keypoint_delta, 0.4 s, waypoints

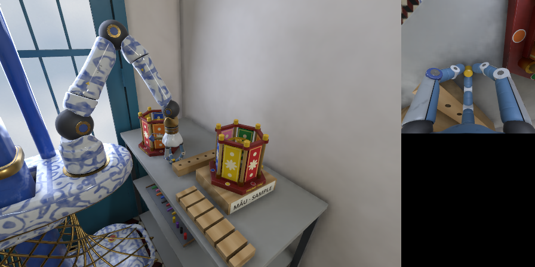R -118 526 752, 0 100 0, 47 0 89, 18, tips 0 -16 146, 15 9 146, -15 9 146. Base. Camera 542, 1 46 89, 100 -2 0

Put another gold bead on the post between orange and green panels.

R500493500508500516492500484t500505498i494497498m507496498 B500500500
